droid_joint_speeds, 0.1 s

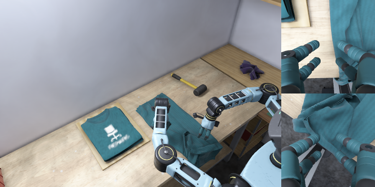R joints 90 33 -88 110 -85 80 -46, 412 -22 1002, -2 22 -98, 55 -82 -19, 27, tips 19 -22 131, 19 22 131, -19 21 131, -19 -21 131. L joints 94 25 -93 66 -87 90 -52, 583 151 1001, 0 0 -100, -4 -100 0, 30, tips 19 23 131, 19 -23 131, -19 -23 131, -19 23 131. Torso joints 715. Base. Camera 1 625 2049, 61 -37 -71, -56 -83 -5

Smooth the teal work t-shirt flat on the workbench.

[-0.02, -0.21, -0.04, -0.09, -0.04, 0.03, -0.32, 0.76, 0.000, 0.000, 0.000, 0.000, 0.000, 0.000, 0.000, 0.000, 0.000, 0.000, 0.000, 0.000, 0.01, 0.18, 0.00, 0.26, -0.01, 0.00, -0.01, 0.73, 0.000, 0.000, 0.000, 0.000, 0.000, 0.000, 0.000, 0.000, 0.000, 0.000, 0.000, 0.000, 0.000, 0.000, 0.000, 0.00]
